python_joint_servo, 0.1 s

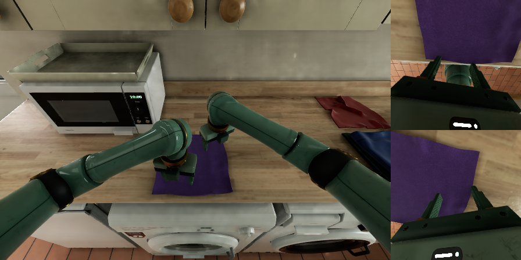R joints 60 16 -63 85 86 -117 70, 517 -73 983, 19 0 -98, 44 -89 9, 70. L joints 51 19 -65 111 107 -141 121, 369 54 984, 2 0 -100, -17 -99 0, 68. Torso joints 425. Base. Head 0 46. Camera 120 0 1464, 70 0 -72, 0 -100 0
right.servo_j([1.049, 0.276, -1.105, 1.486, 1.501, -2.051, 1.215])
right.gripper.move(0.070)
left.servo_j([0.895, 0.330, -1.127, 1.935, 1.874, -2.457, 2.111])
left.gripper.move(0.068)
torso.move(0.425)
base.move(0.000, 0.000, 0.000)
head.move(0.001, 0.799)

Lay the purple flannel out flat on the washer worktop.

right.servo_j([1.073, 0.219, -1.089, 1.370, 1.481, -2.018, 1.251])
left.servo_j([0.907, 0.322, -1.129, 1.912, 1.906, -2.456, 2.092])
left.gripper.move(0.072)
